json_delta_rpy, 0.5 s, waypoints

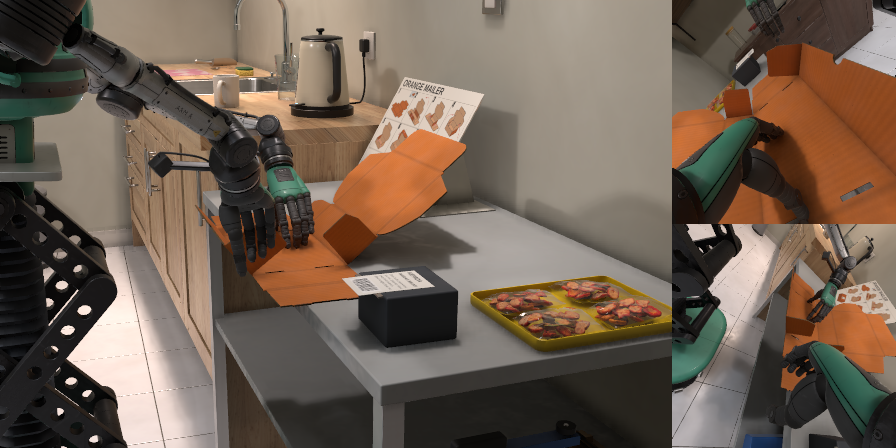R 311 -286 860, 8 -7 -99, 29 95 -5, 60, tips 15 10 124, 21 84 125, 4 84 125, -12 85 122, -27 87 109. L 477 80 783, 2 -5 -100, 1 100 -5, 96, tips 14 18 120, 21 -104 125, 4 -107 125, -12 -107 122, -28 -104 102. Base. Camera 35 -1487 1249, 32 91 -26, 94 -33 0

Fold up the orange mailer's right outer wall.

{"right": {"position": {"x": -13.0, "y": -39.2, "z": -103.2}, "rotation": {"roll": -0.4, "pitch": -1.4, "yaw": 6.2}, "thumb": {"thumb_x": 0.2, "thumb_y": -0.1, "thumb_z": 0.0}, "index": {"index_x": 0.0, "index_y": -0.1, "index_z": 0.0}, "middle": {"middle_x": 0.0, "middle_y": -0.1, "middle_z": 0.0}, "ring": {"ring_x": 0.0, "ring_y": 0.1, "ring_z": 0.0}, "little": {"little_x": 0.3, "little_y": -0.3, "little_z": 0.1}}, "left": {"position": {"x": -2.6, "y": 5.2, "z": -16.9}, "rotation": {"roll": 2.6, "pitch": 1.0, "yaw": -0.4}, "grip": 0.97, "thumb": {"thumb_x": -1.5, "thumb_y": -2.8, "thumb_z": 1.0}, "index": {"index_x": 0.0, "index_y": -1.5, "index_z": -0.2}, "middle": {"middle_x": 1.1, "middle_y": 11.0, "middle_z": 4.0}, "ring": {"ring_x": -0.1, "ring_y": 0.1, "ring_z": 0.0}, "little": {"little_x": -0.4, "little_y": -0.1, "little_z": -0.2}}, "base": {"forward": 0.1, "left": 0.0, "turn_left": 0.0}}
